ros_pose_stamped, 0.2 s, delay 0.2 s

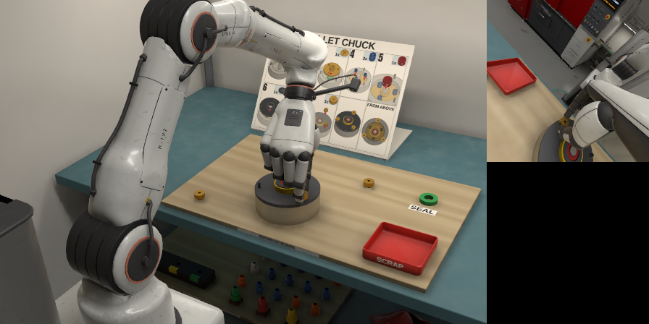R 520 -86 90, 0 1 -100, -97 -26 0, 7, tips 22 46 176, 22 87 178, 10 62 91, -14 58 81, -31 58 73. Base. Camera -450 -595 776, 72 49 -49, 53 -85 -6
pose: {position: {x: 0.5202, y: -0.0863, z: 0.0897}, orientation: {x: -0.794, y: 0.608, z: 0.001, w: 0.003}}
gripper: {position: 0.0073}
thumb: {thumb_x: 0.0225, thumb_y: 0.0457, thumb_z: 0.1760}
index: {index_x: 0.0219, index_y: 0.0870, index_z: 0.1776}
middle: {middle_x: 0.0097, middle_y: 0.0616, middle_z: 0.0906}
ring: {ring_x: -0.0137, ring_y: 0.0583, ring_z: 0.0807}
little: {little_x: -0.0306, little_y: 0.0584, little_z: 0.0732}
base: {forward: 0.0000, left: 0.0000, turn_left: 0.000}

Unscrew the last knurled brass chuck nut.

pose: {position: {x: 0.5187, y: -0.0862, z: 0.0901}, orientation: {x: -0.932, y: 0.361, z: -0.002, w: -0.003}}
gripper: {position: 0.0000}
thumb: {thumb_x: 0.0216, thumb_y: 0.0524, thumb_z: 0.1743}
index: {index_x: 0.0226, index_y: 0.0805, index_z: 0.1759}
middle: {middle_x: 0.0095, middle_y: 0.0636, middle_z: 0.0886}
ring: {ring_x: -0.0143, ring_y: 0.0613, ring_z: 0.0793}
little: {little_x: -0.0306, little_y: 0.0595, little_z: 0.0722}
